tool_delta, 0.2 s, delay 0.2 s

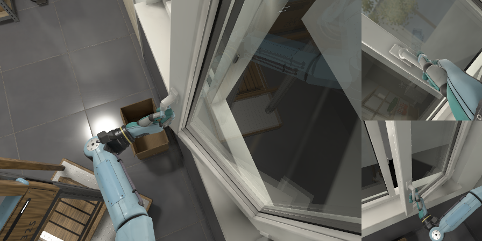R -24 696 269, 33 -9 94, 94 -4 -34, 0, tips 64 97 78, 22 64 95, 5 54 83, -12 58 91, -31 65 88. Camera 2083, 5 96 28, 100 -5 0

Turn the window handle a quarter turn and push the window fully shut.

R496509499501493490500t501499502i500494494m500499495r500496495l501494495
